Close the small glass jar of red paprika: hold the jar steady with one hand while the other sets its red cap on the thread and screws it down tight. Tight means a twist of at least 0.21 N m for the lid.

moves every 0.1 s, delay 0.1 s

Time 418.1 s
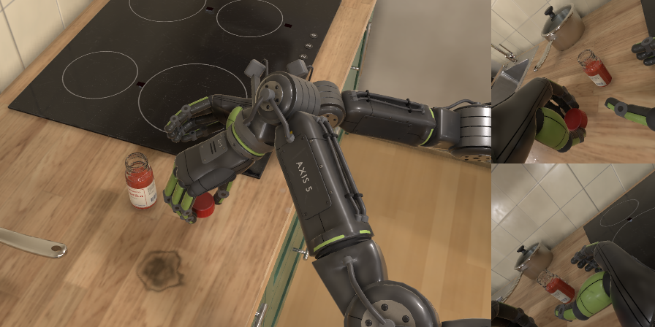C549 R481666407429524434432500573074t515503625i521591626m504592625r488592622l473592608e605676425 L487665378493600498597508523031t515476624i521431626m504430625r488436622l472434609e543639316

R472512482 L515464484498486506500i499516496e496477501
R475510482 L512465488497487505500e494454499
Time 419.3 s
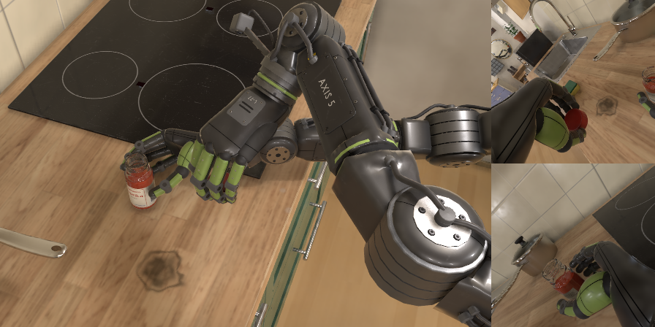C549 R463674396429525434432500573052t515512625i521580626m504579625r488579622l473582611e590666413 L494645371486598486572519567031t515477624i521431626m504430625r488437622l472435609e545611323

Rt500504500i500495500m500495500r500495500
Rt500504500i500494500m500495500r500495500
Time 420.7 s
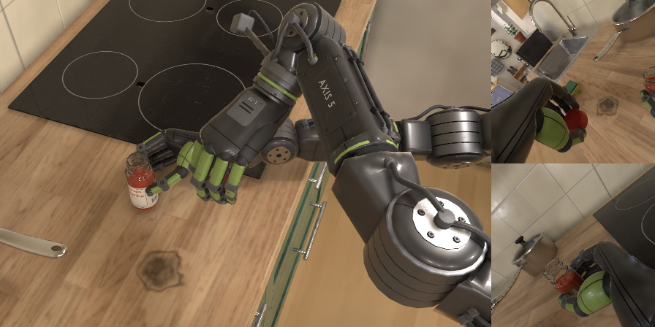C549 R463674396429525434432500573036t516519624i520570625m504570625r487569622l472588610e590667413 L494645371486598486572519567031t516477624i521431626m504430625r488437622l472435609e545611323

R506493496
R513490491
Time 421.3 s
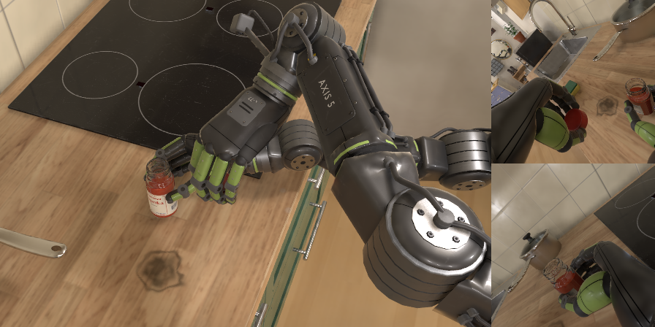C549 R474670388429525434432500573036t516519624i520570625m504570625r487569622l472588610e597677410 L494645371486598486572519567031t516477624i521431626m504430625r488437622l472435609e545611323

R542499470t500526493m501492498r501495498e528526491 L501504499e501498500
R538502472e525518501 L501508499e500502500
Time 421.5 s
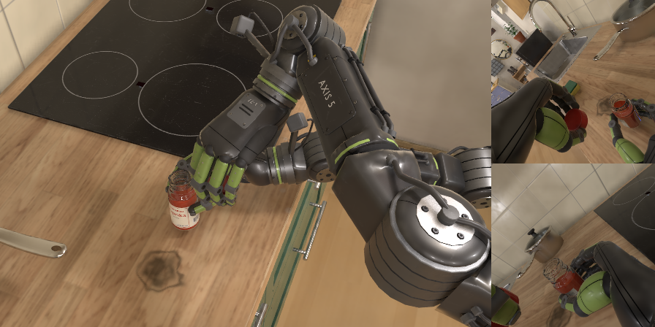C549 R483670382429525434432501574036t516519624i520570625m504570625r487569622l472588610e603684406 L494646371486598486572519567031t516477624i521431626m504430625r488437622l472435609e545610323

R532505476e521513504 L501511499500500501500
R523507482t499526493r500496499e516510501 L501512499
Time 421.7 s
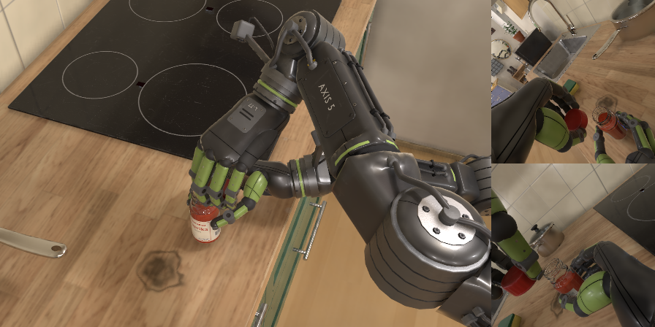C549 R492671375429524434432500574036t516519624i520570625m504570625r488569622l472588610e612690406 L494649371486598486572520567031t516477624i521431626m504430625r488437622l472435609e545611322

R513509489 L501512499
R506506494 L501508499
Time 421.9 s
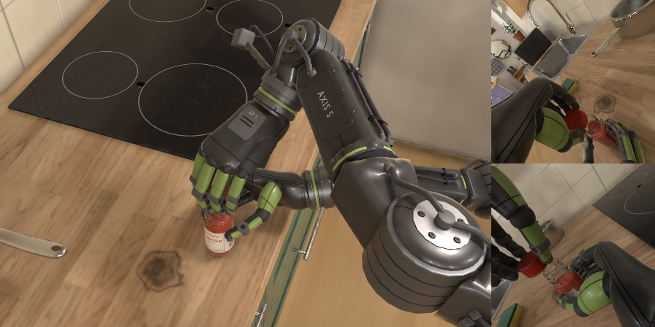C549 R495672373429524434432500574036t515519624i520570625m504570625r487569622l472588610e613691405 L494651371485598486572520567031t516477624i521431626m504430625r488437622l472435609e545612322

hold
R502500499500499500500
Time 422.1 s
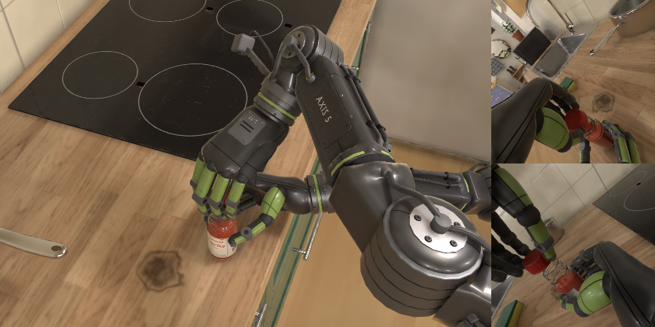C549 R496674372429524434432500573036t515519624i521570625m504570625r487569622l472588610e615692405 L494653371485598486572520567031t516477624i521431626m504430625r488437622l472435609e544613322

R501500499
hold
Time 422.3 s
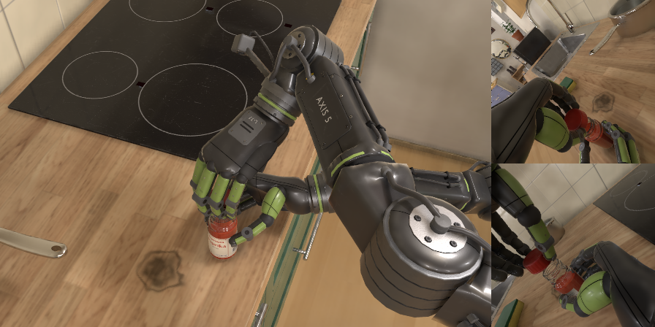C549 R496674372429524433431500573036t515519624i521570625m504570625r487569622l472588610e615692405 L494653371485598486572520567031t516477624i521431626m504430625r488437622l472435609e544613322

L502501501500500501500
L504504505499500501500
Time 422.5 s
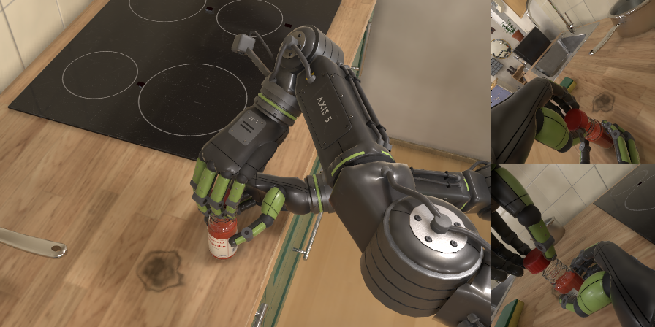C549 R496674372429524433431500573036t515519624i521570625m504570625r487569622l472588610e615692405 L494653371485598486572520567031t516477624i521431626m504430625r488437622l472435609e544613322

L504506505
L503506502
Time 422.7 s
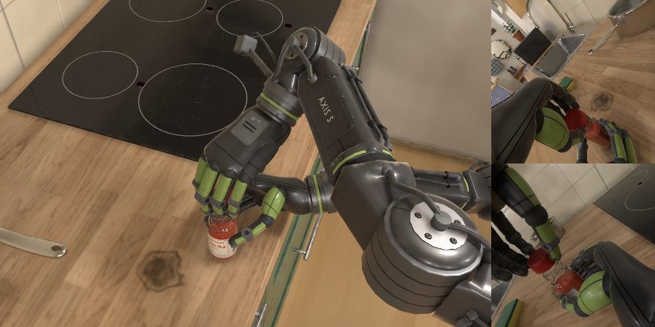C549 R496674372429524433431500573036t515519624i521570625m504570625r487569622l472588610e615692405 L495654372485598485572521566031t516477624i521431626m504430625r488437622l472435609e545614324

L499504498
L497502495
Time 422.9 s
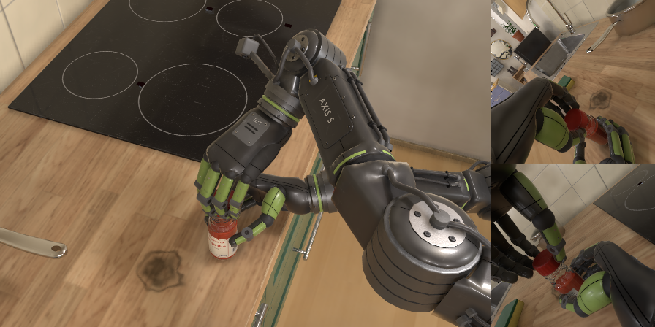C549 R496674372430524433431500573036t515519624i521570625m504570625r487569622l472588610e615692405 L495655373485598485572521566031t516477624i521431626m504430625r488437622l472435609e545615324

L496501494502500498500
L497502496506500494500
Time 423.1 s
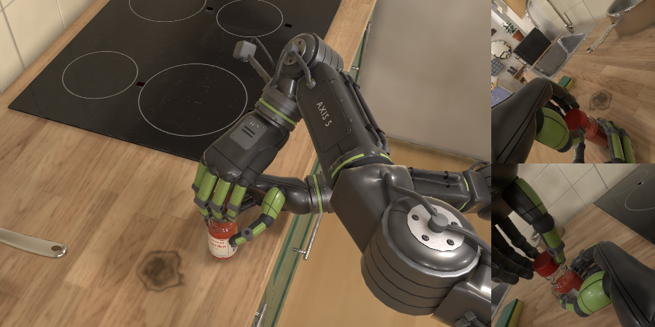C549 R496674372430524433431500573036t515519624i521570625m504570625r487569622l472588610e615692405 L494656371485598486572521567031t516477624i521431626m504430625r488437622l472435609e545615323

L498503497508500491500
L499504498508500491500
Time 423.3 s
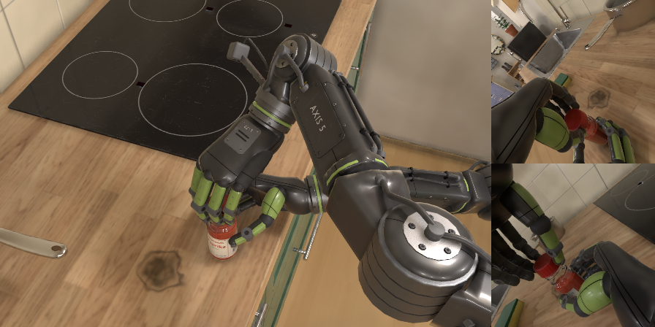C549 R496674372430524433431500573036t515519624i521570625m504570625r487569622l472588610e615692405 L493657371490599491573513567031t516477624i521431626m504431625r488437622l472435609e544615322

L501504498506500494500
L502504499504500497500
